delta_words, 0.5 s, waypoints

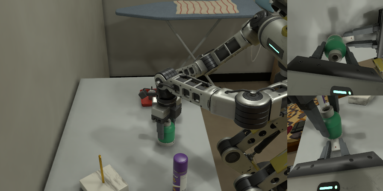R 60 750 920, -7 47 -88, -100 -1 7, 27. L 57 717 871, 0 100 0, 60 0 80, 59. Base. Camera 769, -2 55 84, 100 3 0

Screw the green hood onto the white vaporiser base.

R right 0 tipaway 0 close 9 L left 1 ccw 3 open 11 B500500500
